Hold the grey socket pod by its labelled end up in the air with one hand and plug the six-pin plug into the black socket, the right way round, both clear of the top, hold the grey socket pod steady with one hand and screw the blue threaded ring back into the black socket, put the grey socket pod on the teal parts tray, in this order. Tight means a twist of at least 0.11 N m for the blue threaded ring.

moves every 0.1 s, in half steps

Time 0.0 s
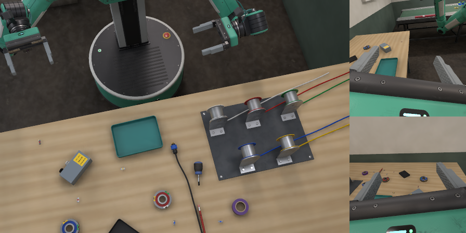C569 R394783394538508408408491462110e334859467 L530799431405513473477529593110e579867500

R500498503 L500498503
B503504500
B512513499
B523525497
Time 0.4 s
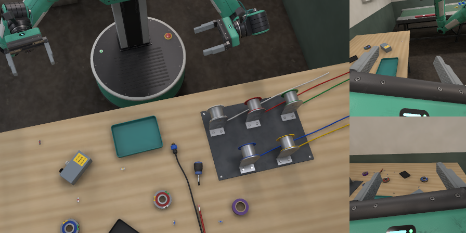C569 R397783393538508408408491462110e337859466 L532798429405514473478529593110e582867498

B531534496
B534538496
B532536496
B525528497
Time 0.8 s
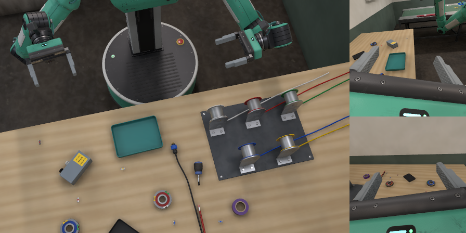C569 R415783383536508407408491463110e354858458 L551799418404513474479529593110e599867488

B514516498
hold
hold
hold
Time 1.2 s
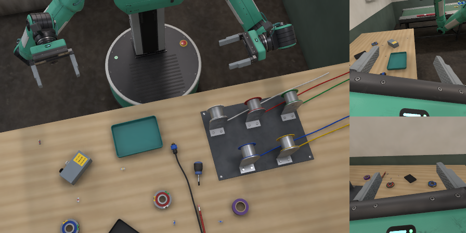C569 R417783382536508407407491463110e358859456 L553799417404513474479529593110e604867485

hold
hold
hold
hold
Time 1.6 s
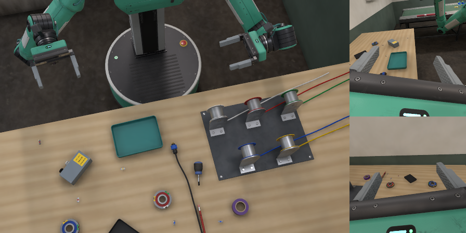C569 R417783382536508407407491463110e358859456 L553799416404513474479529593110e604867485

hold
hold
hold
Re486490508
Re462472526
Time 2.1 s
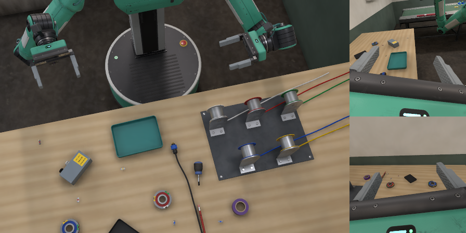C569 R417783382536508407407491463110e357858456 L553799416404513474479529593110e604867485

Re446456538
Re444450542
Re447448540
Re450446537
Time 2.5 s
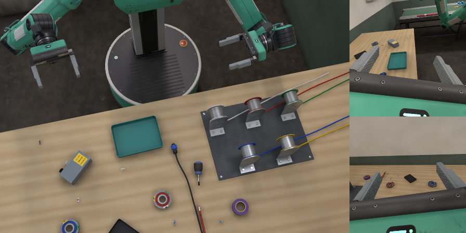C569 R417783382536508407407491463110e346848465 L553799417404513474479529593110e604867485

R502498503e456446535
Re461446534
Re464446531
Re468448528
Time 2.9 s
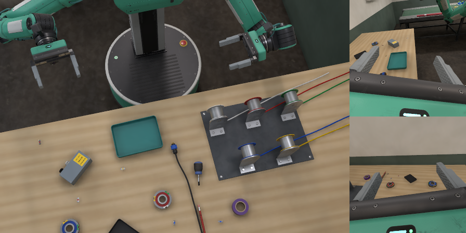C569 R417783382536508407407491463110e337837472 L553799417404513474479529593110e604867485

R501498502e473450524
R503500500500498500478e476452524 L501498502500500500460
R508512497503492498500e485470522 L491506492502496499460
R514528486506482495500e494494518 L480514478506492498460
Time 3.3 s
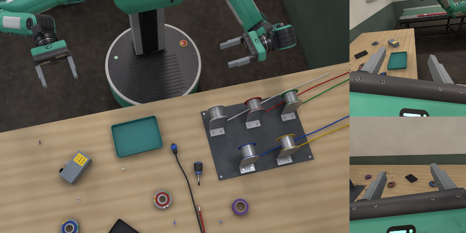C569 R418784381538509408408492461088e332828477 L552799416405514473478528593074e604867485

R520544474506468485500e502514522 L464526457512484496466
R525556470506456475500 L454534442519474495500
R520550474502460468500 L455534444519470495500
R515534480500470464500 L465526456516472495500
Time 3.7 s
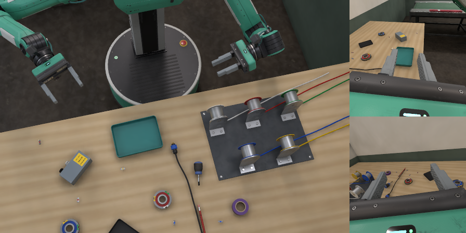C569 R422794375561504421421508439088e333831482 L544806405410520461464519592040e602868483

R514526486500476464500 L473522463516474495500
R510524484502484460500 L474524462518472493500
R505528478503490452500 L471528457521468494500e487496477
R507530474504494443500 L465530453524464491500e481494469
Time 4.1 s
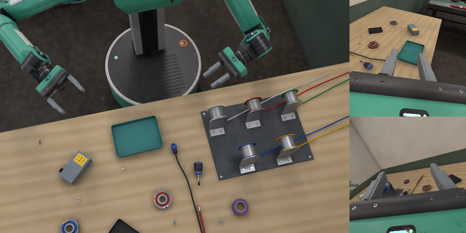C569 R424800371569485429435530430088e336838482 L538811396421530447447508584040e600867480

R512532473508500440500 L465532453527462492500
R510534471514510443500 L469530455525462493500
R508538471521518450500e469446477 L472528458524462491500
R504544463529526459500e432378450 L472526461524462491500
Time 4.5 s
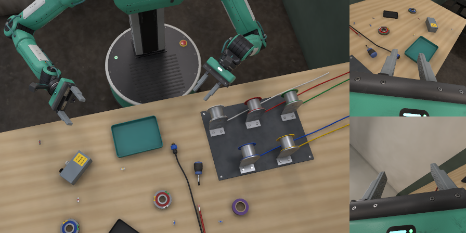C569 R426808365554466423450561438088e344851479 L531818385439545435427497568040e595865472

R497556451537534473500e442366424 L472528461527462492500
R494564444541538488500e474400416 L473530460527462492500
R494564444545538502500e496434418 L473528460525462490500
R497562454548534515500e513466426 L471528464525462490500
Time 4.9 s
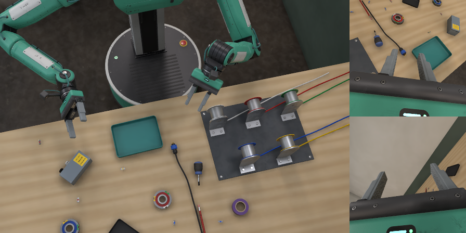C569 R426821353529485405446579471088e337830463 L524825376460561431411491544040e587861460

R499558467551532526500 L469528464527462492500e458464444
R503554482551528531500 L469530464525462493500e476448445
R503548495547524537500 L469530461524462491500e485434443
R502546503547520539500 L469532461525464490500e481428441
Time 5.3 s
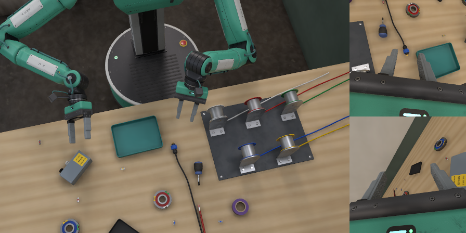C569 R426833348507523403427568511088e343829450 L517832367482575436402491516040e580851448

R498542507545518541500 L469536461525464493500e474428444
R495544507545518541500 L469544461525464493500e467432449
R492546503545520541500 L471556464522466493500e464440457
R490550500545520541500 L478568469521468494500e468450467
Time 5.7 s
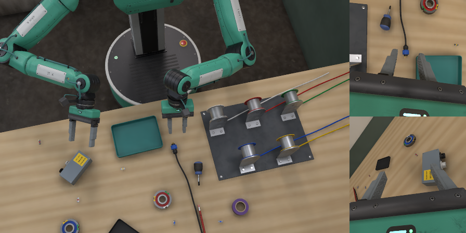C569 R425841349487549414415540535088e353832437 L511840359500585448400495492040e574837438

R488552497544520539500 L490584477517474496500e484458477
R486556498539518533500 L499584486513482497500e499466486
R486558496526514520500 L505570491e506484495
R489550496515510509500 L503548498e504504502
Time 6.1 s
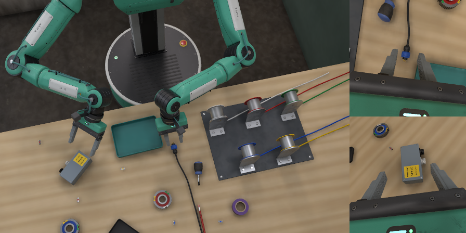C569 R422855347461565435416503554088e363836427 L510859354511591459403500474040e573830435

R494528499507506502500 L501522502e498508501
Le497502500
R501498502
hold
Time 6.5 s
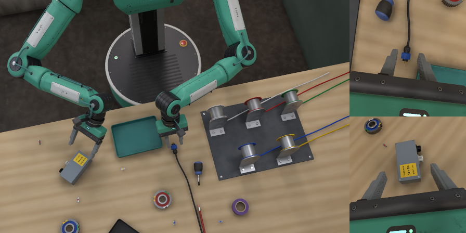C569 R421859347459567438417500556088e365837427 L510862354510591459403500475040e574831435

L501498502500500500500
hold
R502494503
hold
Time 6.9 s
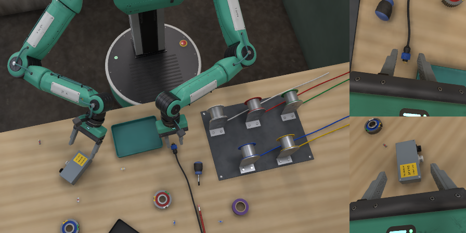C569 R421859347459567438417500556088e365837427 L510862354511591459403500475040e573831435

hold
hold
R498516494 L502512496
R493538488 L503528490500502500500
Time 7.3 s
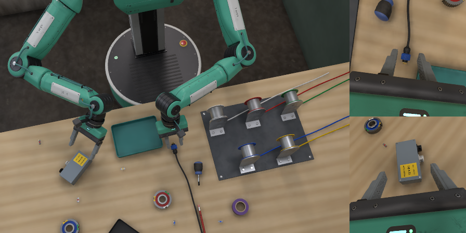C569 R421861346459567438417500556088e365837427 L510864353511591459403500475040e573831435

R489554483 L503544485500504500500
R488560479 L503548485
R491554482 L504544489497502500500
R490542485 L503538495
